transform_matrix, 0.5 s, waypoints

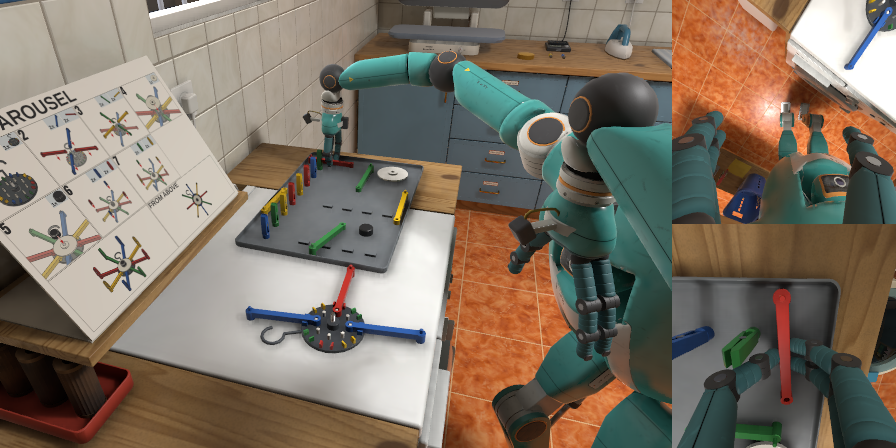R 404 -721 20, 3 -2 -100, -48 -88 0, 6, tips 0 -12 144, 12 12 146, -12 12 146. L 346 136 206, 0 0 -100, 0 -100 0, 126, tips 0 75 145, 12 -74 147, -12 -74 147. Base. Camera 707 483 589, -22 -82 -54, -97 26 -1
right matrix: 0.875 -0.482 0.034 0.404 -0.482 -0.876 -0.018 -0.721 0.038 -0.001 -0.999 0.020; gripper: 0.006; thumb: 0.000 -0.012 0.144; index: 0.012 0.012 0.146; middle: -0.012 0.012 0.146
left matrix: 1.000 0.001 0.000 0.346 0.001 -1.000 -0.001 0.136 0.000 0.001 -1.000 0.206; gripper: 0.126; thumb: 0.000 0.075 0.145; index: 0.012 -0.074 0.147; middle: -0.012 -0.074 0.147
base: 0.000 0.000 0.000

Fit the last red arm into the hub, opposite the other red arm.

right matrix: 0.882 -0.469 0.034 0.405 -0.469 -0.883 -0.016 -0.718 0.038 -0.002 -0.999 0.064; gripper: 0.000; thumb: 0.000 0.006 0.135; index: 0.012 -0.003 0.140; middle: -0.012 -0.003 0.140
